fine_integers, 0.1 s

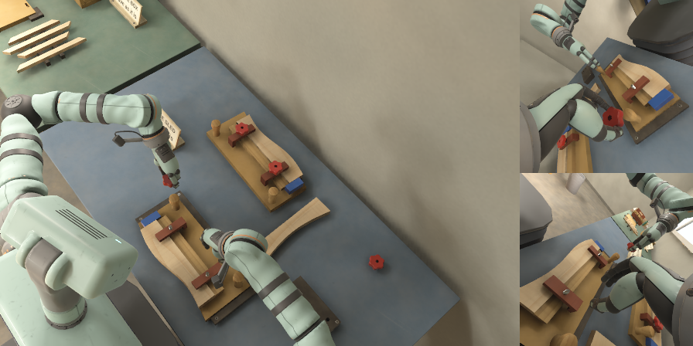R 376 6 944, 1 1 -100, 1 100 1, 34, tips 13 16 105, 17 63 106, 3 62 105. L 408 231 955, 0 1 -100, -2 100 1, 23, tips 13 -14 104, 14 -61 105, 5 -38 53. Base. Camera 122 -372 2066, 37 36 -86, 76 -65 5
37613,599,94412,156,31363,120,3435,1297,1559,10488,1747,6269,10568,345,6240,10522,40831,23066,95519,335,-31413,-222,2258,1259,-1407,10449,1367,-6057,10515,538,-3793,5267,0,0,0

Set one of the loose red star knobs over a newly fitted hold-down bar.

37613,593,94410,156,31369,138,3438,1315,1608,10490,1744,6280,10570,349,6208,10522,36884,18295,95362,-5111,-30901,-113,809,1372,-2991,10158,1500,-4610,10133,537,-3795,5258,1,-11,-2
